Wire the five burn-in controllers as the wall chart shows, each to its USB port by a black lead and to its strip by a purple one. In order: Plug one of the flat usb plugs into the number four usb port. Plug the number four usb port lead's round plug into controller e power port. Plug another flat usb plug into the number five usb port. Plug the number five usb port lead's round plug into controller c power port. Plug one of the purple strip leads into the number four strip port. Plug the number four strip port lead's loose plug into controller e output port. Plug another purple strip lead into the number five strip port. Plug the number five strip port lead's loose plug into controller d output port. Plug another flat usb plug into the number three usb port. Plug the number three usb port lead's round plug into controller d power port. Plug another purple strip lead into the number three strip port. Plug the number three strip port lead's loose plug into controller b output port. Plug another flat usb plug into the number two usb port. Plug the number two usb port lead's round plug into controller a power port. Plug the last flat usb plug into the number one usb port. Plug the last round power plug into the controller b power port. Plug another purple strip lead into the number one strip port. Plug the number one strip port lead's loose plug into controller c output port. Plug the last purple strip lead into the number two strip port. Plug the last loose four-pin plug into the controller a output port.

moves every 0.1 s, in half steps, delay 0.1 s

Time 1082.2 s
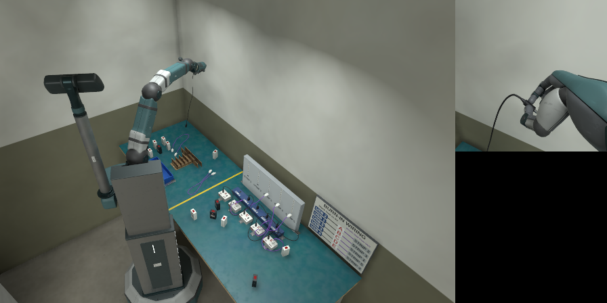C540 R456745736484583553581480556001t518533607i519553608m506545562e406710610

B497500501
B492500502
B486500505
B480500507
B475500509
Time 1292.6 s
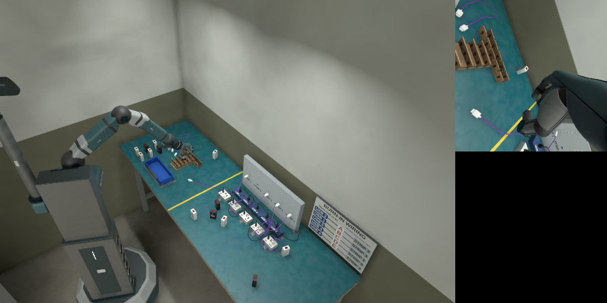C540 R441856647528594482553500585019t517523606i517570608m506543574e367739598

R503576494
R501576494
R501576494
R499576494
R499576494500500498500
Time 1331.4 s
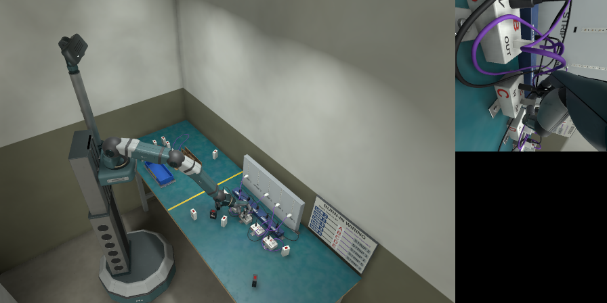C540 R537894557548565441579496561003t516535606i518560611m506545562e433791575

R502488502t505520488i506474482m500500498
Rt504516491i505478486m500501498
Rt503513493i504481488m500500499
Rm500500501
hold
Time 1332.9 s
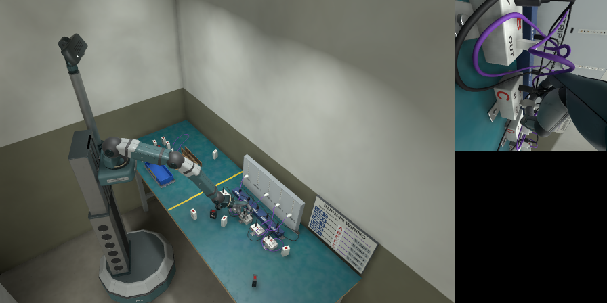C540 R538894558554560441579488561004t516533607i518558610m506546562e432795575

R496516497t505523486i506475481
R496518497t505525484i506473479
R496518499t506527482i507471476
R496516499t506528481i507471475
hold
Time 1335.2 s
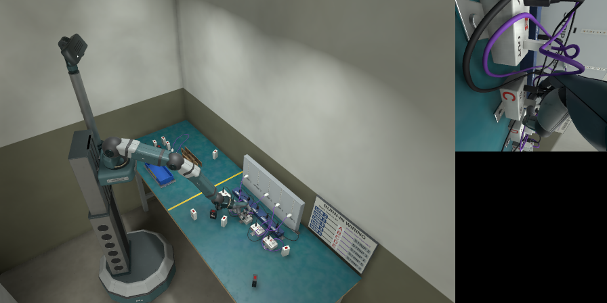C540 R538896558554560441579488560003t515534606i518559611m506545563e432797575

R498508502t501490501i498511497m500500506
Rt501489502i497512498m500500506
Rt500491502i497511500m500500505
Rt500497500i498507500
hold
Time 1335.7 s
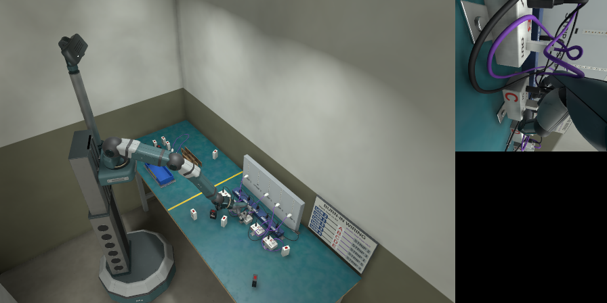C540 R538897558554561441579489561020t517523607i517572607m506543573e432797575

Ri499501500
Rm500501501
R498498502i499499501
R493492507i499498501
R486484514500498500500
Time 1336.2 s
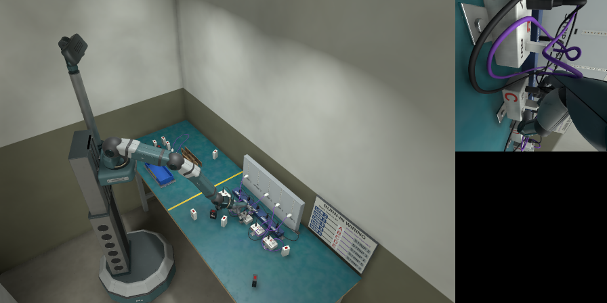C540 R537896558554561442579489561020t516523606i516573608m506544575e432796576

R483482517i500498500
R483482517500498500500i500498500
R485484516500498500500
R488480512i500498500
R495476505
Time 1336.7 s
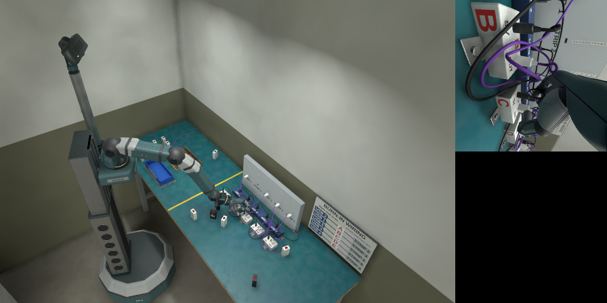C540 R533891563555561443577488562019t516523606i517570608m506544575e433787577

R498460502i500499499m500499499
R500440500
R502416500
R500402498i500501500
R500392498
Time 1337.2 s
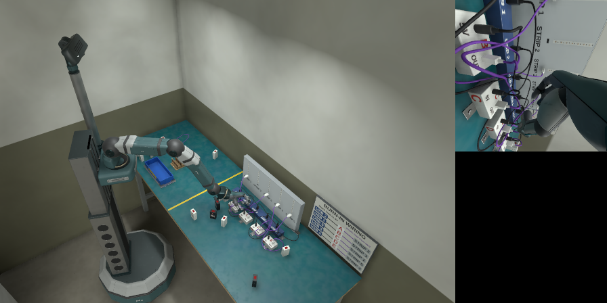C540 R533874563555560443577488562018t516523606i517570607m506543574e433769577

R500388498
R500396498
R500408498
R500428498
R500450498
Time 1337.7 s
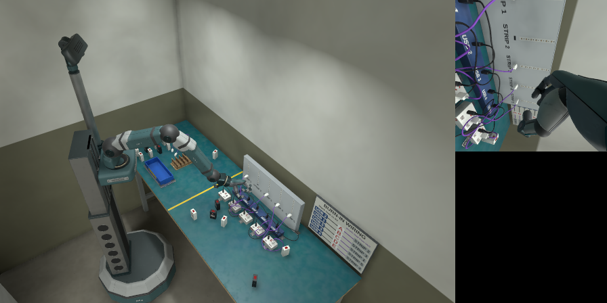C540 R533848563555560443577488562018t516523606i517570607m506543574e428748578

R500472498
hold
hold
hold
hold
R493498507500500502500
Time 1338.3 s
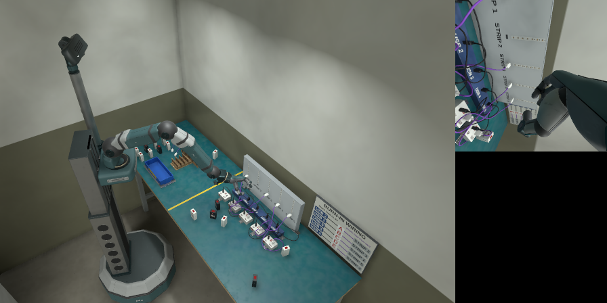C540 R533845563555561443577488562018t516523606i517570607m506543574e427746578

R483496515502498502500
R467494529503498505500
R453492539505496507500
R439490551507496509500
R429488559509494510500
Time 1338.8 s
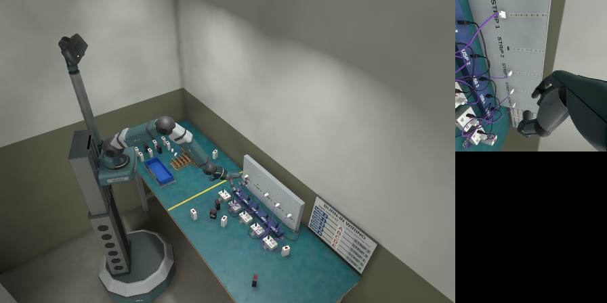C540 R523843571554565446576490564018t516523606i517570607m506543574e423738581

R423486560508494511500
R419486560508494511500
R416488555508494511500
R414488553508494513500
R415486551508496513500
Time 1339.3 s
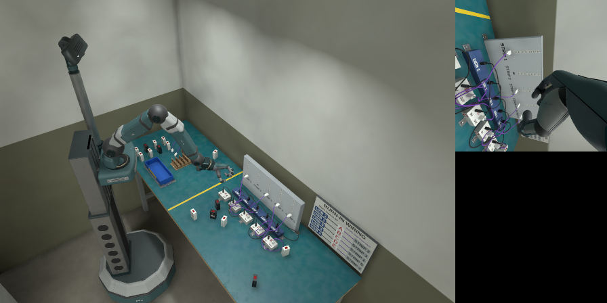C540 R502840587550574454574492567018t516523606i517570607m506543574e413724588

R413486548508496513500
R411486546506494513500
R410486544506494513500
R408488540506496513500
R409488536506496513500
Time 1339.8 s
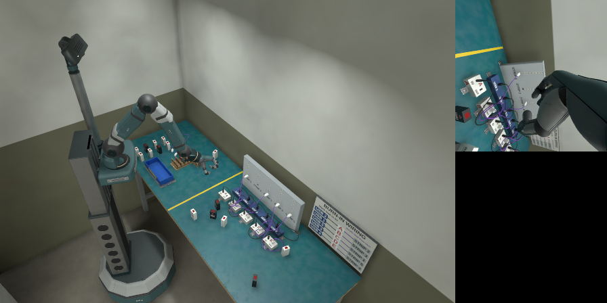C540 R481837598544580460571496570018t516523606i517570607m506543574e403715591

R418488531504496513500
R431490523504498511500
R453494516503498509500
R470496511501498506500
R485498506
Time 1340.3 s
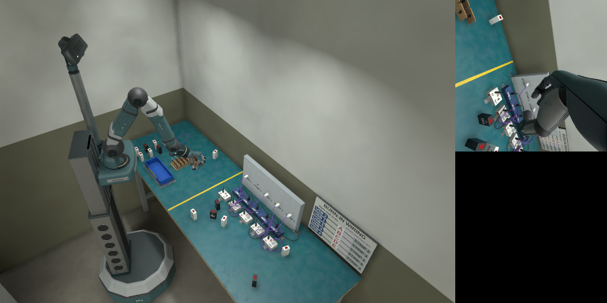C540 R462835604538585464569500572018t516523606i517570607m506543574e391707594

hold
hold
hold
B501500497
B502500489
B504500477
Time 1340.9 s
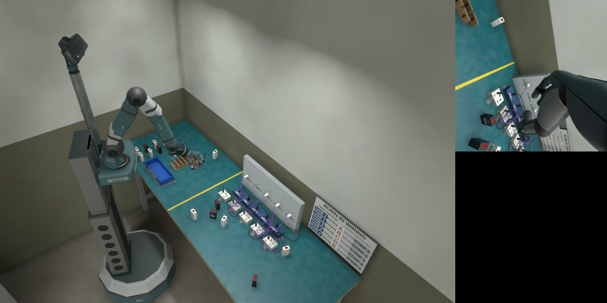C540 R462834603537586464570500571018t516523606i517570607m506543574e392706593

B506500465
R502500498 B508500454
B510499443
R500500498 B512499435
B513499429
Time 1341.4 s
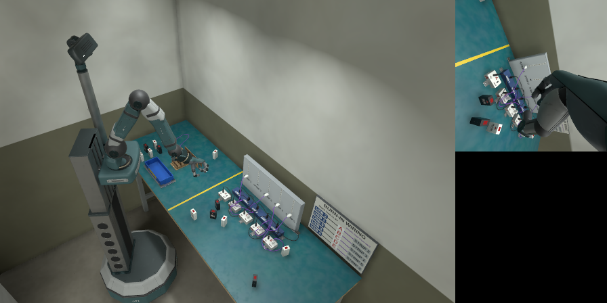C540 R469834581530585458582500558018t516523606i517570607m506543574e397706583

R500502498 B514499424
B515499420
R500500498 B515499419
B514499420
B514499422
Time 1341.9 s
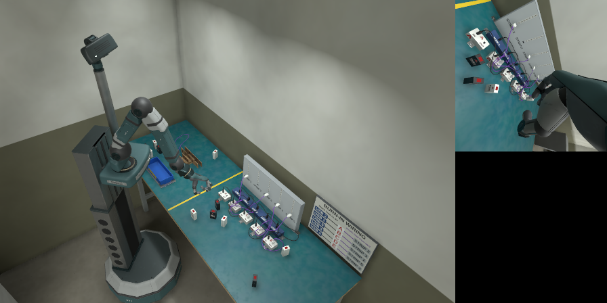C540 R471835543516586451595500532018t516523606i517570607m506543574e403706566

B513499427
B512499433
B511499441
B510499450
B507500461
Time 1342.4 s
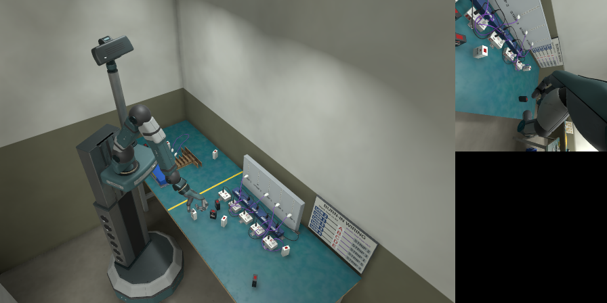C540 R464835513505586448600500509018t516523606i517570607m506543574e403706551

R500500502 B505500473
B503500485
R500498502 B502500497
B503500508
R500500500 B507500520
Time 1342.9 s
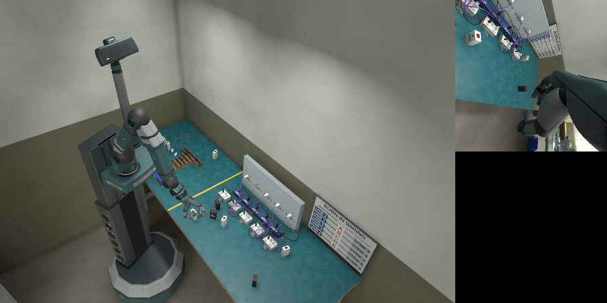C540 R462834508502586448600500505018t516523606i517570607m506543574e403706548

B512500531
R502502500 B516500541
B520501550
R502500502 B523501559
B526501565
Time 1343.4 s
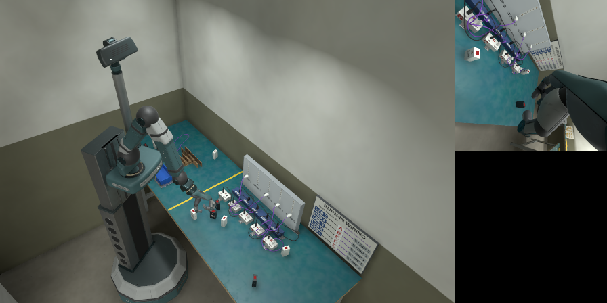C540 R480835522511586449598500520018t516523606i517570607m506543574e416706552

B528502571
B530502577
R500500502500500500500 B532502580
B533502582
B533503584
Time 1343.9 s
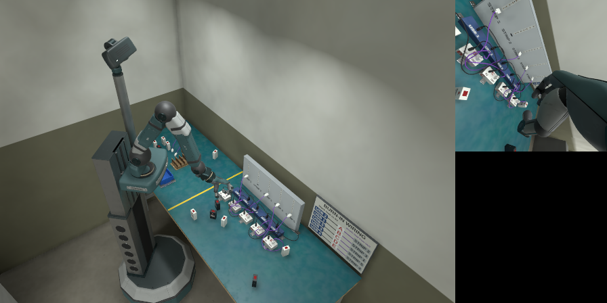C540 R506835553524586454588500547018t516523606i517570607m506543574e435706564

B533503583
B532502579
B530502575
B528502572
B526502566
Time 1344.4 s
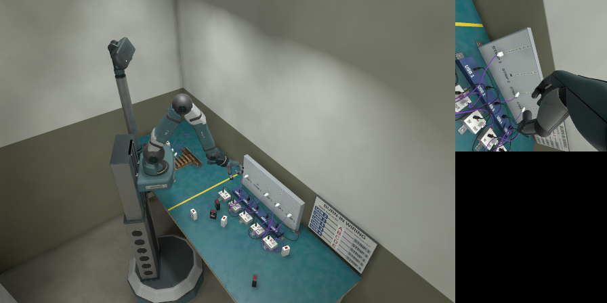C540 R522835591536586463571500570018t516523606i517570607m506543574e451706582

B523502557
B520501548
R500498498 B516501539
B512501530
B508501520
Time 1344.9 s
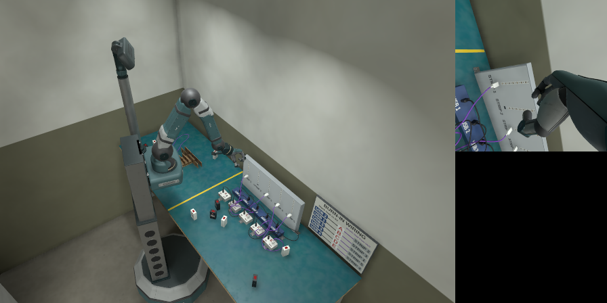C540 R526835615542586470559500581018t516523606i517570607m506543574e458706594

R498500498
hold
hold
hold
hold
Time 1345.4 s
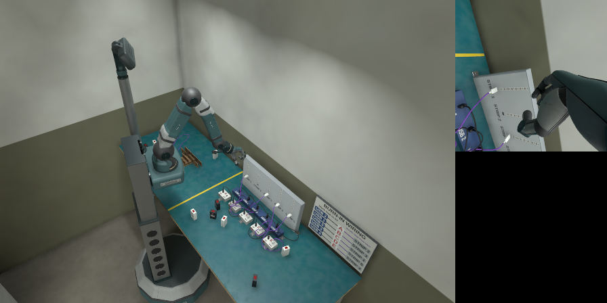C540 R526835616542586470558500582018t516523606i517570607m506543574e458706595

R494504509500498500500 B500500500
R487506520500494500500
R477512539500488500500
R470516558500484500500
R467522576500480500500
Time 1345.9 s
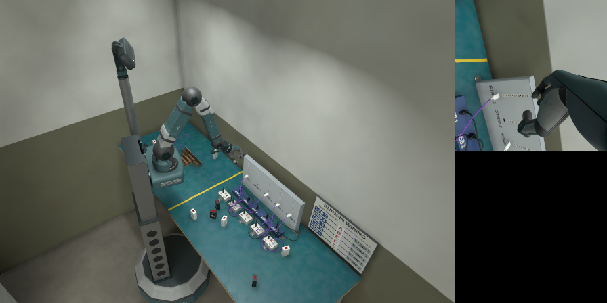C540 R522837624544586473551500586018t516523606i517570607m506543574e459707598

R467524588500476500500
R468526596500476500500
R469526600502476500500
R465524602502476500500
R455524600502476500500
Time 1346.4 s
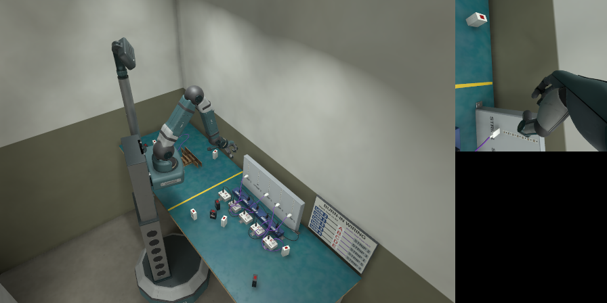C540 R515843648549585483532500595018t516523606i517570607m506543574e460713611

R446526594500476500500
R440526591500474500500
R433526588500474500500
R429526584502476500500
R426526581502476500500
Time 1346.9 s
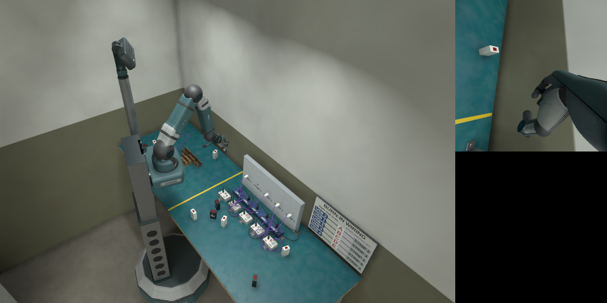C540 R500850671552585494510501599018t516523606i517570607m506543574e457719625

R422524578502476500500
R417524573500476502500
R416524569500476502500
R414524565502476500500
R411526562502476500500
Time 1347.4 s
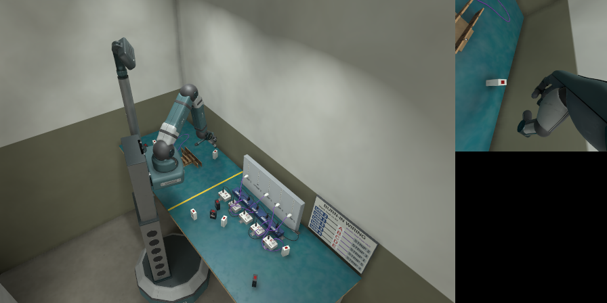C540 R480857690552585505489500599018t516523606i517570607m506543574e449725637

R407524560502476500500
R404524555500476502500
R403524549500476502500
R401524545502478500500
R400524540502478500500
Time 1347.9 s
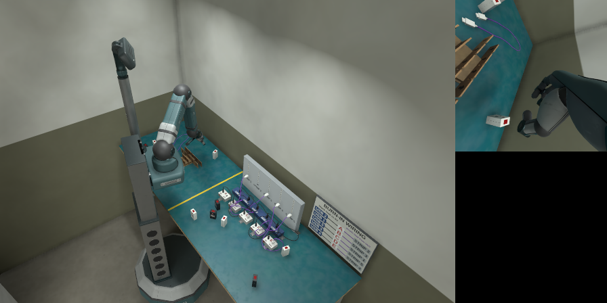C540 R459863703550586515470501595018t516523606i517570607m506543574e440730645

R398524538500478500500
R395524533500478500500
R394522529500478500500
R393522523500478500500
R393524519500478500500
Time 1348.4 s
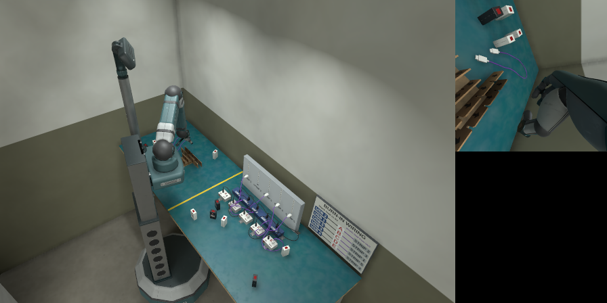C540 R431870713545586526449500586018t516523606i517570607m506543574e423737653

R398528514500480500500
R407532511500482502500
R426542506502486502500
R447552501502490500500
R470566499500494500500
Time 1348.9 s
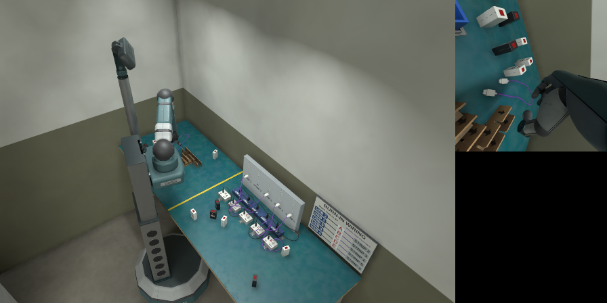C540 R410880716540586532437500578018t516523606i517570607m506543574e411747658

R486572500
R494568499
R496558499
R496542499
R498526498
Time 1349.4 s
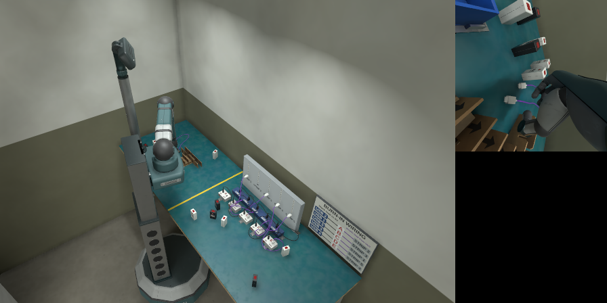C540 R408896716540586532436500577018t516523606i517570607m506543574e410762663

R500512498
R500502500
hold
hold
R501504504498502502500
R502508511497506506500
